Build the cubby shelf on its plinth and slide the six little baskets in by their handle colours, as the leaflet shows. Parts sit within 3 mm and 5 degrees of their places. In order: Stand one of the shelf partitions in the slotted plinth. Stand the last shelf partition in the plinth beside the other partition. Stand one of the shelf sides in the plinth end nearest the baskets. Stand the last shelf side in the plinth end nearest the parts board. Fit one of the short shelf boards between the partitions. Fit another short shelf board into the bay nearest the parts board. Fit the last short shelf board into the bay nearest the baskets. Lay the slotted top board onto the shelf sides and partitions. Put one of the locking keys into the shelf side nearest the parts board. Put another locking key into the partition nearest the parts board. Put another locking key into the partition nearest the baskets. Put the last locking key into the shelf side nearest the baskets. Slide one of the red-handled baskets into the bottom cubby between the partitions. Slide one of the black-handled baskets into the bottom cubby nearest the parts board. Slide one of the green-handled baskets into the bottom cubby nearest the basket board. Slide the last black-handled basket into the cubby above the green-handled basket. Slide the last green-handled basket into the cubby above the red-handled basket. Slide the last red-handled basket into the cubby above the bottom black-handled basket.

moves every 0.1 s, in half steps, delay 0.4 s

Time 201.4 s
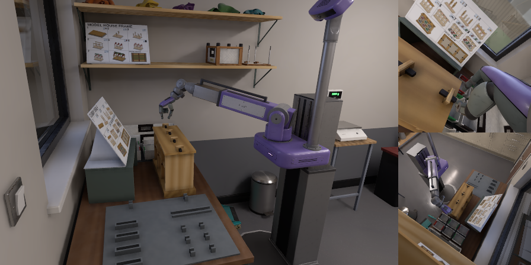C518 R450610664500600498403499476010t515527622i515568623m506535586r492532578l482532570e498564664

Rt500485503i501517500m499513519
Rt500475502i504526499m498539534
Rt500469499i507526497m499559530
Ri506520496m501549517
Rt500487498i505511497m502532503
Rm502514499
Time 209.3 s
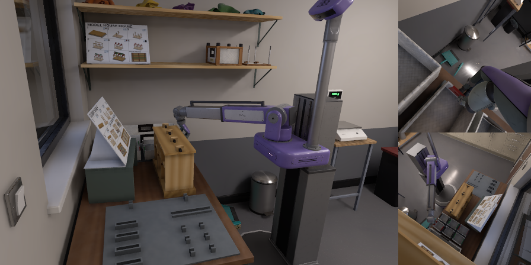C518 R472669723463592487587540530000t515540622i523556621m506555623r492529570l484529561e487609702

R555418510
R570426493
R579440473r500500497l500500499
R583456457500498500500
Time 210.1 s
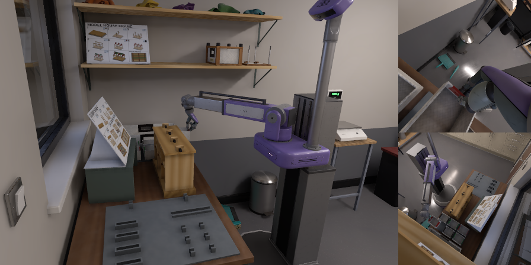C518 R489647723462592488587540529000t515540622i523556621m507555623r492529565l483531557e501590701

hold
hold
hold
B500501500
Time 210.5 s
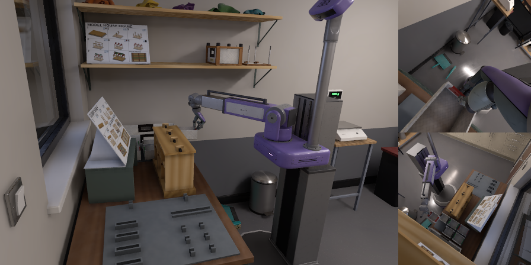C518 R500644716462592487587540530000t515540622i523556621m507555623r492528564l483531556e513587694

B499507500
B496518500
R503496497 B493531500
B491543500
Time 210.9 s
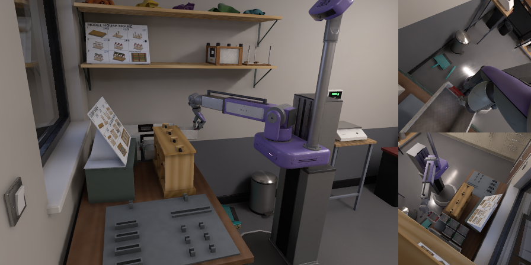C518 R500644716463592487587539530000t515540622i523556621m507555623r492528564l483531556e514587693

B489552500
B488559499
B487563499
B487564500
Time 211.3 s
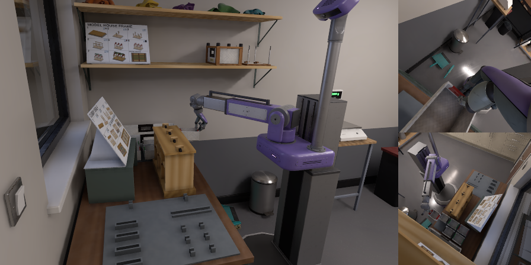C518 R504644708463592487587539529000t515540622i523556621m507555623r492528564l483531556e517587687

B487561500
B488556500
B490547500
B492538500
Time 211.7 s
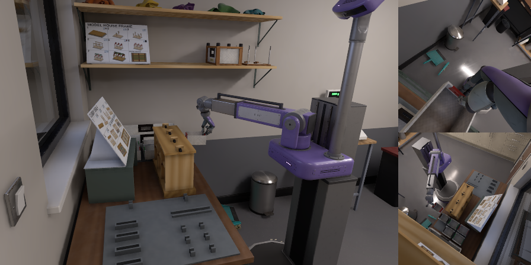C518 R516644685463592487587539529000t515540622i523556621m507555623r492528564l483531556e529587666

B495526499
B497513500
hold
hold
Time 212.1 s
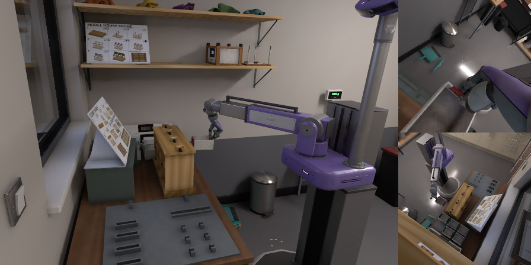C518 R527644665463592487587539529000t515540622i523556621m507555623r492528564l483531556e540587644

hold
hold
R495508478
R490520458500498500500
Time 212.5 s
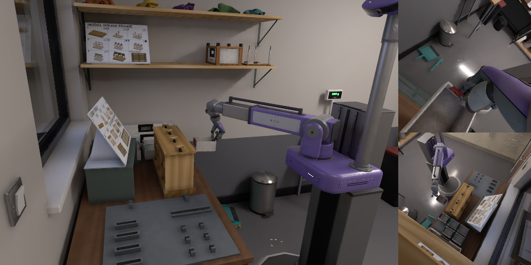C518 R529644660463592487587539529000t515540622i523556621m507555623r492528564l483531556e543587638

R483530438
R480536425500496500500
R480542416500496500500
R480542416500496500500
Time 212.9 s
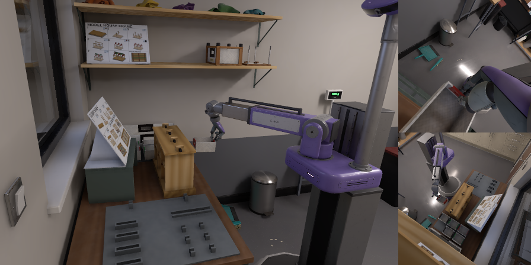C518 R528646658463592487587539529000t515540622i523556621m507555623r492528564l483531556e543587637

R477538420500496500500
R476536424500496498500t500517493i500494498
R477528438503498497500
R479516460503498495500
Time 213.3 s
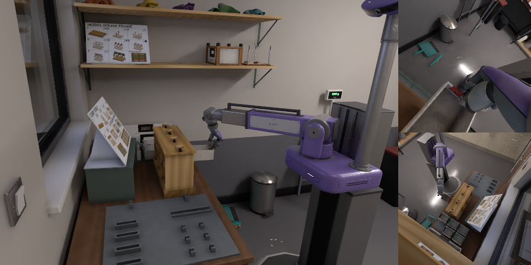C518 R525654643463592487586539532000t515540622i523556621m507555623r492528564l483531556e540594624

R487506480
hold
hold
hold
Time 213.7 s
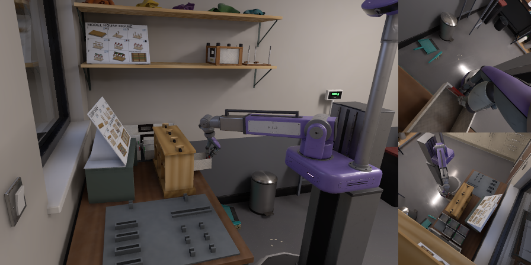C518 R520661629466593488587536534000t515540622i524555621m507555623r492528564l483531556e537601610

hold
R488500497496506501500
R475504494491512502500
R454506486
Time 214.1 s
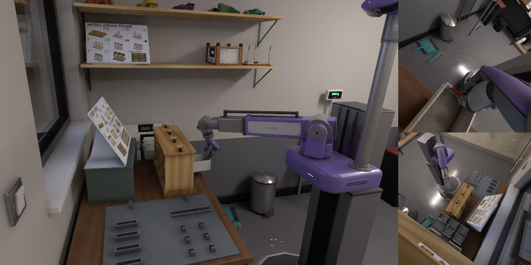C518 R519661627467594488587535535000t515540622i524555621m507555623r492528564l483531556e534602608

R438506482497504503500t501518492i499495498
R429504480499500506500
R434506483499500506500
R450508485
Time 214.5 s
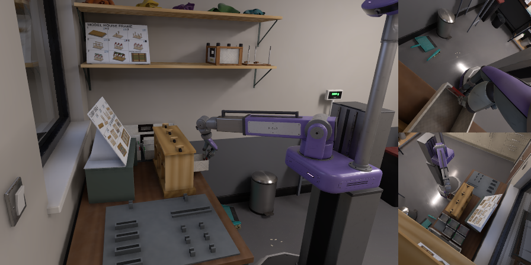C518 R515662626466593486588537529000t515540622i524555621m507555623r492528564l483531556e532602609

R471512491499500504500
R489508495
hold
hold
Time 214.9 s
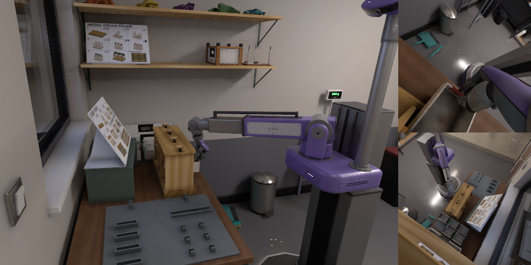C518 R501664623463592486588539528000t515540622i524555621m507555623r492528564l483531556e520603607

hold
hold
Rt502518493
R502496500
hold
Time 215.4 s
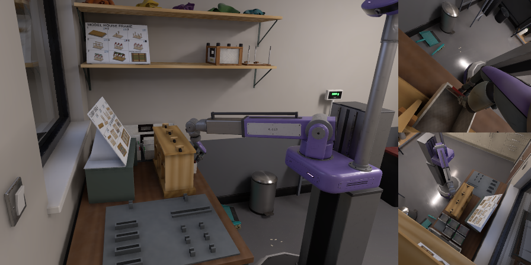C518 R499665622462591485587541528000t515540622i524555621m507555623r492528564l483531556e517605607

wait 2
Rt501509496i499497499m499495498
Rt500499500i500499500m500499500r500500499
Ri500501500m500501500r500500499
Rr499500500
Rt500500499i500501500m500501499r499500500
Ri500501500m500501499r501500500
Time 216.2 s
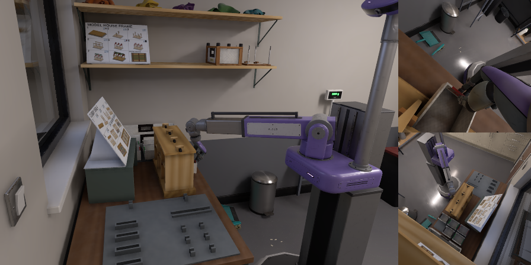C518 R499665622462591485587541528000t515540623i524555621m507556623r492528564l483531556e517604607

Rt500495500i500505501m500505500r500500501l500500501
Rt500493499i500507501m500506500r500501505l500501505
Rt500495500i500504501m500504501r499501506l500500505
Rt500499500m499501500r499503507l500501509
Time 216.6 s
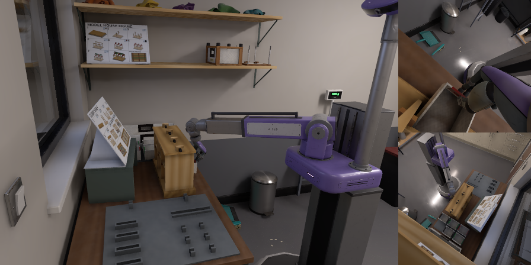C518 R499665622462591485587541528004t515538623i524557622m507557623r492528564l483531556e517604607

R500496500499500504500r499502507l500500505
R500490500498500514500r499501507l500500506
R499488498495498526500l500500505
R497490497493498535500
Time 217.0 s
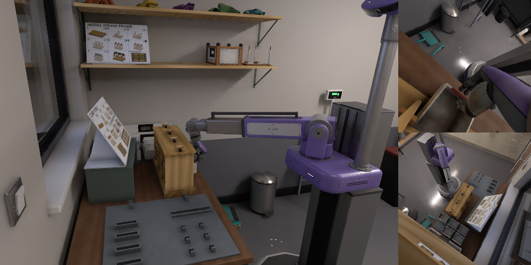C518 R499665622462591485587541528016t515532622i524562623m507562623r492529569l482531561e517604607

R494494499490500539500l500501502
R492498498488500538500
R492500498486500538500l500501501
R491500496486500538500l500501502
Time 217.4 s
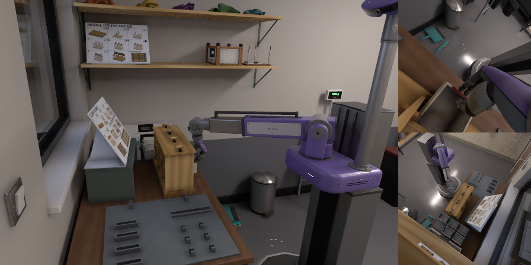C518 R498663621452586483581551528014t515533622i524562623m506562623r491531577l482531568e522603607

R488500497488500540500
R486500497488500540500
R486502497488500538500
R483502496488500538500
